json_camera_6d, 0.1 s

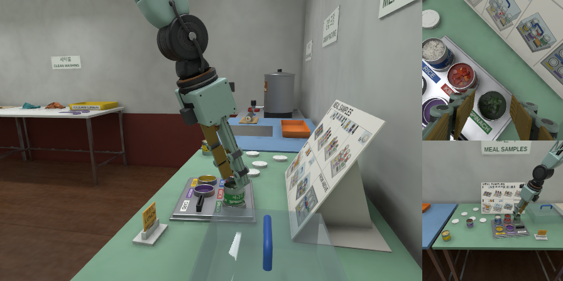R 54 83 701, 34 86 39, 48 20 -85, 62. Base. Camera 1205, -2 -97 -23
{"arm": {"position": [0.054, 0.083, 0.701], "rotation": [0.810, -0.475, 0.344, 0.480, 0.200, -0.854], "gripper": 0.062}, "base": [0.000, 0.000, 0.000]}

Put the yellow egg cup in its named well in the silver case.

{"arm": {"position": [0.051, 0.051, 0.715], "rotation": [0.802, -0.478, 0.358, 0.495, 0.198, -0.846], "gripper": 0.062}, "base": [0.000, 0.000, 0.000]}
